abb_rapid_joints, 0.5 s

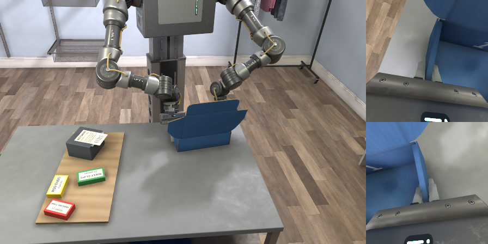R joints 46 22 -90 99 -56 -70 146, 457 -122 24, 50 -3 -87, -6 -100 0, 10. L joints 59 21 -109 98 -46 -59 148, 470 118 22, 48 -3 -88, -6 -100 0, 9. Torso joints 799. Base. Camera 1484 -458 876, -77 28 -57, 32 95 4
T_ROB_R: MoveAbsJ [46.3,22.3,-89.8,98.7,-56.1,-69.7,146.5], vmax, fine, tool0;
T_ROB_R: g_MoveTo 9.7;
T_ROB_L: MoveAbsJ [59.1,20.5,-108.7,97.7,-46.0,-58.5,148.2], vmax, fine, tool0;
T_ROB_L: g_MoveTo 9.4;
Set_torso [799.4];
Set_base [0.0,0.0,0.0];

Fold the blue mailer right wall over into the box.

T_ROB_R: MoveAbsJ [47.1,22.2,-93.2,96.8,-50.0,-68.1,143.6], vmax, fine, tool0;
T_ROB_R: g_MoveTo 7.1;
T_ROB_L: MoveAbsJ [58.9,20.3,-111.0,96.1,-40.6,-58.5,144.5], vmax, fine, tool0;
T_ROB_L: g_MoveTo 8.1;
Set_torso [796.9];
Set_base [0.1,0.0,0.0];
